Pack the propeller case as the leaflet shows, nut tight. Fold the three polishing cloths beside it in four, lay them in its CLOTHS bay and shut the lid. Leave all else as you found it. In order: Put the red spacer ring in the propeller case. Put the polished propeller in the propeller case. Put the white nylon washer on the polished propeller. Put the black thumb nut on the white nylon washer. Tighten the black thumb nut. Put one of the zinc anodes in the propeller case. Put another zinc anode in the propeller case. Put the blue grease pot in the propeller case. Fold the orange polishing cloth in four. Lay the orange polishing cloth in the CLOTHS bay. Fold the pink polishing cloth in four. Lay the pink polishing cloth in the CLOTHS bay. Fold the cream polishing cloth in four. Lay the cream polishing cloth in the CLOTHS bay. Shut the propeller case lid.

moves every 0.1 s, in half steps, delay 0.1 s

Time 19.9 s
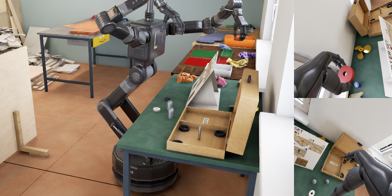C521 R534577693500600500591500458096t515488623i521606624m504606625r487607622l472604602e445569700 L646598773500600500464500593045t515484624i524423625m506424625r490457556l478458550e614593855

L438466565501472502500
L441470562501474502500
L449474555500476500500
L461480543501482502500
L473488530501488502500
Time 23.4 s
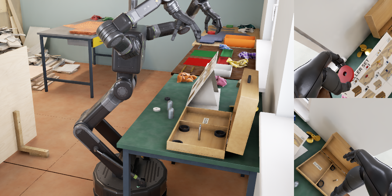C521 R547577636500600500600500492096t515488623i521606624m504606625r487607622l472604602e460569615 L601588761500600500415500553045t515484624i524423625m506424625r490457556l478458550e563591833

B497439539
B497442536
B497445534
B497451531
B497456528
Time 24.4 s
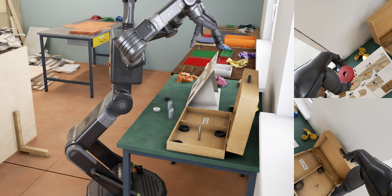C521 R565577606500600500599500513096t515488623i521606624m504606625r487607622l472604602e485568565 L591588739500600500406500534045t515484624i524423625m506424625r490457556l478458550e537591799

B500494504
hold
hold
hold
hold
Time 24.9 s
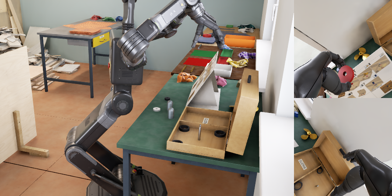C521 R566577605500600500599500514096t515488623i521606624m504606625r487607622l472604602e487568562 L591589739500600499406500533045t515484624i524423625m506424625r490457556l478458550e536591797

hold
hold
hold
hold
hold
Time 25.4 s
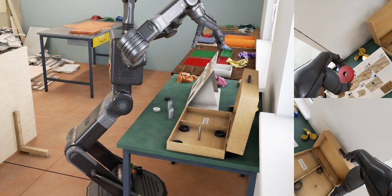C521 R566577604500600500599500514096t515488623i521606624m504606625r487607622l472604602e487569561 L591588738500600500406500533045t515484624i524423625m506424625r490457556l478458550e536591797

Ri501500500r500495501
Rm501500500r500472499l501485506
Ri502500500m502500500r501440477l505454502
Rr502441452l507436478
Rr504464447l506451454
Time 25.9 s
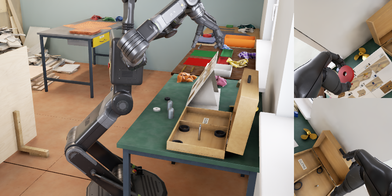C521 R566577604500600500599500514096t515488623i523605624m505606625r485560612l473573609e487569561 L591588738500600500406500533045t515484624i524423625m506424625r490457556l478458550e536591797

Rr502491466l504479458
Rl501499479
Rl500501493
Rr500500499l500501497
R500500500
R499502498502502499500l501500498
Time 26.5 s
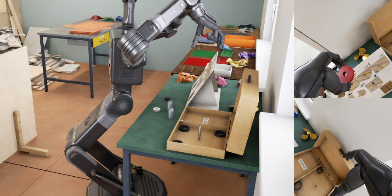C521 R566577604500600500599500514096t515488623i523606624m506606625r490540567l478539561e487569561 L591588738500600500406500533045t515484624i524423625m506424625r490457556l478458550e536591797

R500504494506502500500l501500499
R500506489508504499500e495518493
R503510486511504500500e494522491
R503514486513504499500e494528490
R505518485515504500500e499536487
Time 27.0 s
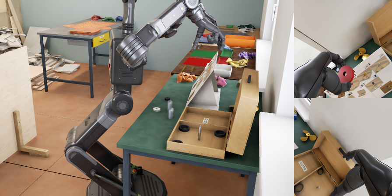C521 R566579602501600507599499511096t515488623i523606624m506606625r490540566l479539560e487573560 L591588738500600500406500533045t515484624i524423625m506424625r490457556l478458550e536591797

R507522486515504500500e504540488
R511524489517504500500e508546488
R513528495518502502500e513548489
R518530502518500502500
R521530511518498502500e527550492
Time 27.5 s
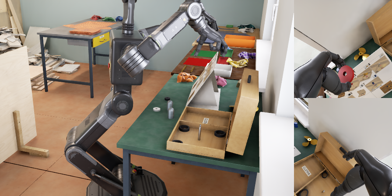C521 R569586599500598522600498508096t515488623i523606624m506606625r490540566l479539560e488584557 L591589738500600500406500533045t515484624i524423625m506424625r490457556l478458550e536591797

R527530519520496501500e534554493
R529528529518492502500e542548496
R533526539516490502500e548540501
R532522550514488503500
R534518560512488502500e562532510
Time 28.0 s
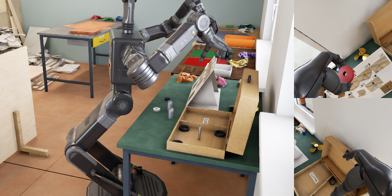C521 R576593606497593537599498514096t515488623i523606624m506606625r490540566l479539560e497595556 L591589738500600500406500533045t515484624i524423625m506424625r490457556l478458550e536591797

R534512568507486502500
R532508576503484501500e579524520
R530502581500484500500e557484518 Le501500502
R524494583497484497500e547464516
R519490585492484497500e552462523 Le502500499
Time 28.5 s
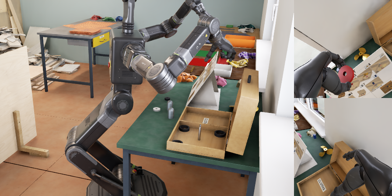C521 R585596623491591539597498526096t515488623i523606624m506606625r490540566l479539560e515601560 L591589738500600500406500533045t515484624i524423625m506424625r490457556l478458550e536591797

R515492582490484497500e556464527 Le502500499
R512488575488488496500e549460530
R509486567485490495500e541454529
R505486562483492494500e535448529
R502484555482494492500e530442531
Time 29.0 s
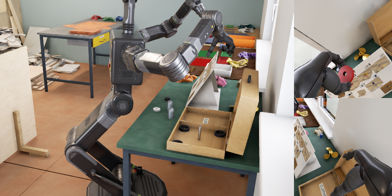C521 R588594640489595530593499537096t515488623i523606624m506606625r490540566l479539560e528591566 L591589738499600500406500533045t515484624i524423625m506424625r490457556l478458550e536591797

R500486549480494493500e522444528
R501486540480496493500e517446528
R502488532482500492500e510448526
R501486523484502491500e503450523
R500486517484500493500e499454520
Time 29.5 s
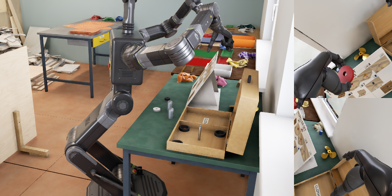C521 R590591651495599512592500540096t515488623i523606624m506606625r490540566l479539560e533577573 L591589738499600500406500533045t515484624i524423625m506424625r490457556l478458550e536591797

R501488513487500494500e498460518
R499490509489502494500e498466516
R498492507491502495500e496474512
R500492504492502497500e497480510
R499494503
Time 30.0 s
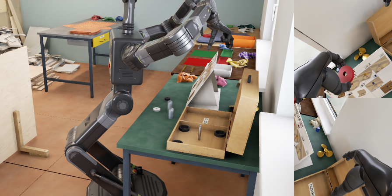C521 R591589653499600502592500539096t515488623i523606624m506606625r490540566l479539560e532567577 L591589738500600500406500533045t515484624i524423625m506424625r490457556l478458550e536591797

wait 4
R496496501
hold
R496496501
hold
hold
R511502513t500504501i501493501m500496500
R528508528t500510501i501487501m500490500
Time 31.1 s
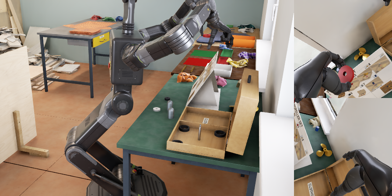C521 R590588654500600500592500539096t515488623i523606624m506606625r490540566l479539560e532566578 L591589738500600500406500533045t515484624i524423625m506424625r490457556l478458550e536591797

R548514546t500511501i500486501m500488500
R560516554499500498500t500512500i500488500m500488500
R568518559t500512500i500495500m500488500e547486559
R568518559t500506500i500496500m500495500
R567516560t500505500i500497500m500495500
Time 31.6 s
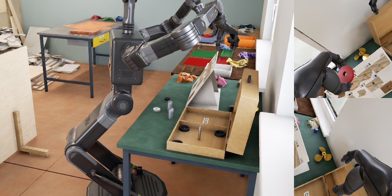C521 R603592664500600500592500539071t515503624i524588626m506591625r490540566l479539560e541564589 L591589738500600500406500533045t515484624i524423625m506424625r490457556l478458550e536591797

R566518558t500505500m500499500r500500499
R568518557t500516499i500493500m500494499r500500497l500501498
R568518557t500504500i500498500m500498500r500500499l500501500
R567518560t500497500i500501500r500500501e538504580
R567518560l500500501
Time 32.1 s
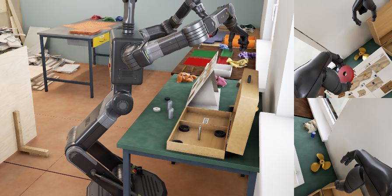C521 R619597677499600500592501539054t515515624i524583626m506585625r490540565l479539559e553564606 L591589738500600500406500533045t515484624i524423625m506424625r490457556l478458550e536591797

R565520556
R563524555
R555534547 Lt502485498i500508499m499506499
R545544538
R532560526
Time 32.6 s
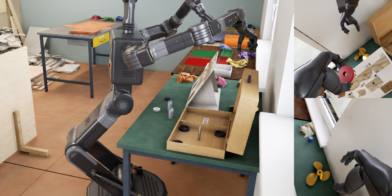C521 R637604693499600500592501539061t515509624i524585626m506585625r490540566l478540560e561569626 L591589739500600500406500533045t515484624i524423625m506424625r490457556l478458550e536591797

R522572517
R515584511e513536510
R513586510
R510588509
R508590510
